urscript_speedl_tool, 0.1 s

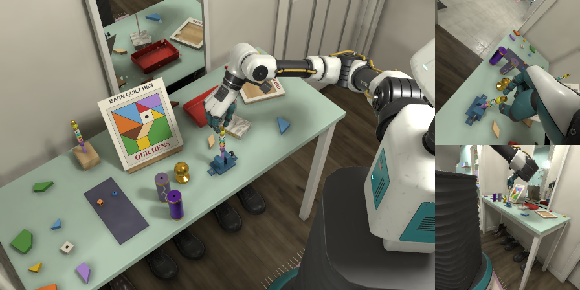R -5 1020 879, 0 100 0, -74 0 -67, 9, tips 14 29 124, 17 63 126, 6 44 72, -10 41 64, -22 40 57. Base. Camera 2019, -1 78 62, 100 2 0

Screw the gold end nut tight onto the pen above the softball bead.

speedl(in_tool([0.000, 0.000, 0.000, 0.00, 0.00, 0.00]), a=5)
rq_move(250)
set_thumb([-0.026, 0.023, 0.001])
set_index([0.027, -0.032, 0.002])
set_middle([0.000, 0.000, 0.000])
set_ring([0.000, 0.000, 0.000])
set_little([0.000, 0.000, 0.000])
set_base([0.000, 0.000, 0.00])
